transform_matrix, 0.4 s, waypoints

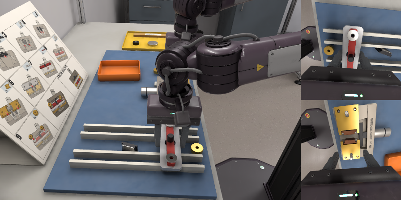R 420 -30 83, 0 0 -100, 100 1 0, 70. L 456 245 45, 0 0 -100, 100 1 0, 47. Base. Camera 490 641 450, 3 -81 -59, -100 -5 2
right matrix: -0.007 1.000 0.004 0.420 1.000 0.007 0.003 -0.030 0.003 0.004 -1.000 0.083; gripper: 0.070
left matrix: -0.011 1.000 0.003 0.456 1.000 0.011 -0.002 0.245 -0.002 0.003 -1.000 0.045; gripper: 0.047
base: 0.000 0.000 0.000

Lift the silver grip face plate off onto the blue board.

right matrix: -0.016 1.000 0.003 0.420 1.000 0.016 0.003 -0.032 0.003 0.003 -1.000 0.058
left matrix: -0.012 1.000 0.002 0.456 1.000 0.012 0.000 0.245 0.000 0.002 -1.000 0.045; gripper: 0.037
